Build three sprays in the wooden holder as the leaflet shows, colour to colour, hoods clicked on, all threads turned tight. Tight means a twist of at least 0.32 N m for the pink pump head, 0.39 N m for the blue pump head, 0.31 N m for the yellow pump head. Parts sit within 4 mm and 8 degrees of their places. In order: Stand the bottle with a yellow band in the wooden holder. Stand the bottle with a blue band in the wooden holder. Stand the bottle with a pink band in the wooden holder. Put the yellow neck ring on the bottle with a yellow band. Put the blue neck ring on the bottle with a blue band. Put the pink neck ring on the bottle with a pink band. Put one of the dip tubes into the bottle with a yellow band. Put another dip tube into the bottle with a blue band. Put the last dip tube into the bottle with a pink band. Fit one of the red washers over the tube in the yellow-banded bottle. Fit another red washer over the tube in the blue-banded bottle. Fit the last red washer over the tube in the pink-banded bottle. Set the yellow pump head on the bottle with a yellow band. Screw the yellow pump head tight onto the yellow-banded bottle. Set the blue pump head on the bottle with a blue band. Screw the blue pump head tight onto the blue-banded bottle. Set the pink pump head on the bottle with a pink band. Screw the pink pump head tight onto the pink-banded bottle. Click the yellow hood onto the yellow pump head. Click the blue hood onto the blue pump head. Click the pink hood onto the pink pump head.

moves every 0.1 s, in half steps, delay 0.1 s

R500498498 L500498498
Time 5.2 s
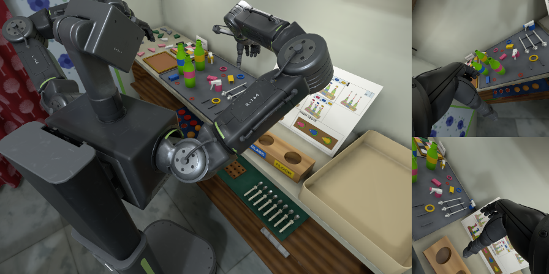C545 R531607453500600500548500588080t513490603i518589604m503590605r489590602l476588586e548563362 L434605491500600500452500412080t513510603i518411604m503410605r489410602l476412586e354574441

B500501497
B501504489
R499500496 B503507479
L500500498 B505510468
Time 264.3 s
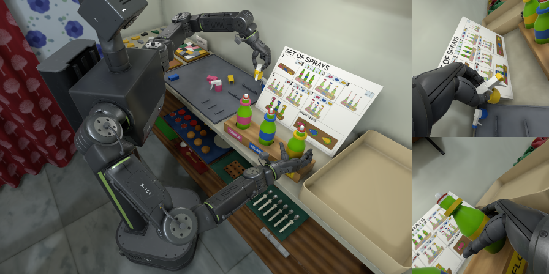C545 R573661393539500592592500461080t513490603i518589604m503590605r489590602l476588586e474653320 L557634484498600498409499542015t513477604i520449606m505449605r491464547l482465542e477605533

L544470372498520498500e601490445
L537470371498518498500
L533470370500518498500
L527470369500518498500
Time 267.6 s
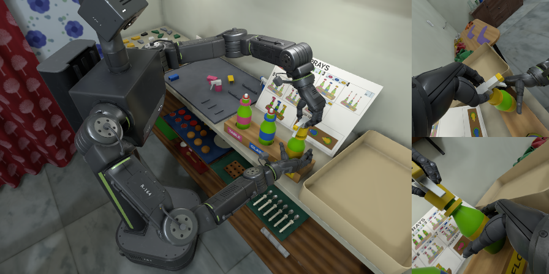C545 R573661392539500592592500461080t513490603i518589604m503590605r489590602l476588586e474653320 L574630393496600498436499577015t513477604i520449606m505449605r491464547l482465542e524601475

R498496500t500502501i500498501m500497500r500497500l500498501 L500502500t501482494i499510496m500508497
R496496503t500505501i500495501m500495500r500495500l500497502 L498500500t500494499i500503499m500503499
Rt500504501m500495500r500495500 Lt500501500i500499500m500499500
Rt500506500i500495500m500495500r500495500 L496498501497500496500t500501500i499498500
Rt500506500i500495500m500495500r500495500l500497502 L495492505490500485500t500501500i499498500m500498500
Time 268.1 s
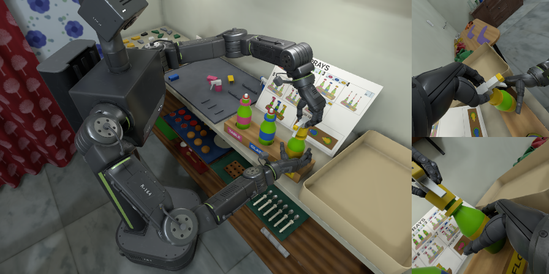C545 R573661393539500592592500461078t513494604i518584605m503585605r490585602l476585587e474652319 L574630392496600498436499577018t513479605i520448606m505448605r491464547l482465542e524601475

Rt500505500i500495500m500495500r500495500l500496502 L493486507480500473500t500502500i500498500m500497500
Rt500506500i500495500m500495500r500495500 L489482510471500466500t500505500i500493500m500493500r500501501l500500501
Rt500506500i500495500m500495500r500495500l500497501 L488482512465500467500t500509500i500488500m500489500r500502503l501502502
Rt500506500i500495500m500495500r500495500l500497501 L483486519463500469500t500509500i500488500m500488500r500501505l500501503e478528572
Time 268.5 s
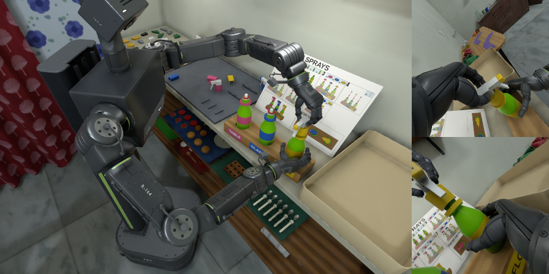C545 R573661393539500592592500461064t513501604i518577605m503578605r490578602l476581589e474652319 L573628393512598486437519576027t512482605i520443606m505442605r491465548l481465543e521605485

Rt500505500i500495500m500495500r500495500 L481490521466500473500t500505500l501502503e472532571
Rt500505500i500495500m500495500r500495500l501495502 L482494517475500481500r500500502l500501504
Rt500505500i500499500m500495500r500495500l501490502 Lr500500502
Rt499500500m500498500r500499500 Ll500500503
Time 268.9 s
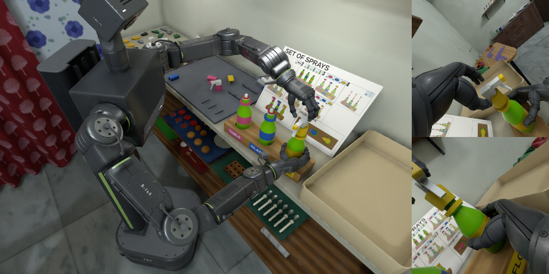C545 R573661393539500592592500461054t513506604i518573605m504573605r490573602l477577591e474652319 L571626396527591468442542570044t512489605i520433606m505432605r491466552l482467547e518609495

Rt501513500i500494500m500498500r500499500l500495500 Lr500500502
Rt501526496i500487499m500494499r500497500l500501500 Lr500500502
Rt502536492i500482498m500491499r500496500l500499500
Rt502534492r500495500 Lr500500501
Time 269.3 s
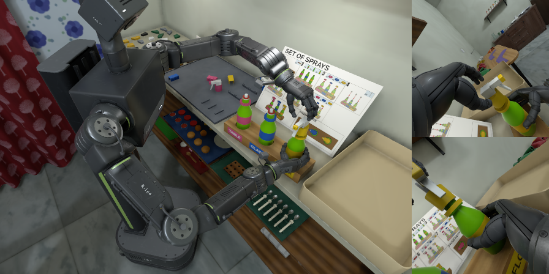C545 R573661393539500592592500461051t513509605i518572605m503572605r490572602l477571592e474652319 L571626396527591467442542570044t512489605i520433606m505432605r491466555l482467550e518609495

Ri499480497m500489498
R496498501l500498500
Rt502534491l500497500
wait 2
L528498512500494500500
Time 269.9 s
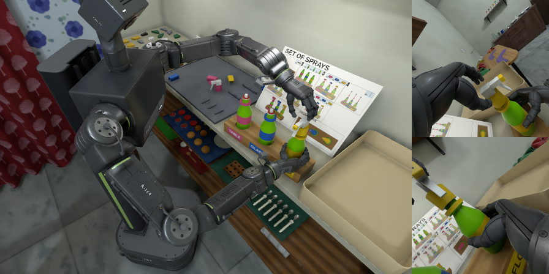C545 R573661393539500592592500461050t513509605i517572605m503572605r489572602l477570591e474652319 L571626396527591467442542570044t512489605i520433606m505432605r491466555l482467550e518609495

L560498519500486500500
Rt501534491l500496501 L579498502500480500500
L577498472500480498500
L556496441500478498500
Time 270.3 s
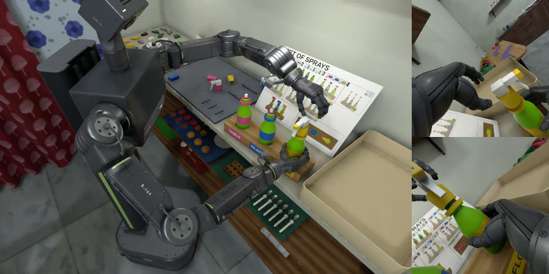C545 R573661393539500592592499461050t513509605i517572605m503572605r489572602l477570592e474652319 L583626396529591470436542564044t512489605i520433606m505432605r491466555l482467550e520609489

Rl501498500 L529496421500478498500
L492498418500478498500e519496422
L459498425500478498500
L430498452500478498500
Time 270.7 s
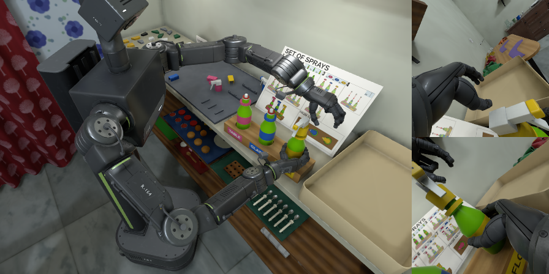C545 R573661393539500592592500461050t513509605i517572605m503572605r489572602l477570591e474652319 L585626383533591474428542555044t512489605i520433606m505432605r491466555l482467550e524608476

L414496482500478498500
Rl500497501 L416498523500478498500
L429498555500478500500
R498498502 L457502579500480502500e486500559
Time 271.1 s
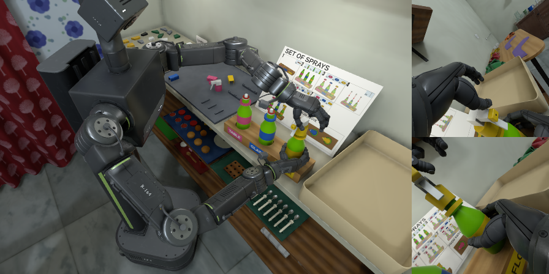C545 R572661393539500592592499461050t512508605i517571605m503572605r489572602l477570592e474652319 L571625384537590478422543545042t512487605i520433606m505432605r491466555l482467550e523610478

Rl500498500 L491502590500480502500t500502500e483494565
L529502585502480502500e485496551
L557502568502478502500t499502500e492502526
L578500537502478500500t498502500e503500491
